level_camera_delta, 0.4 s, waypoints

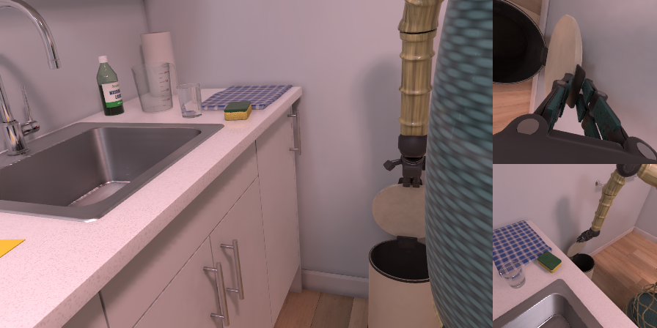R 497 598 1271, 23 78 58, 28 -63 73, 20. Camera 1209, -3 36 93, 100 9 0

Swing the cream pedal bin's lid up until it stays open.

R519495547491500503499
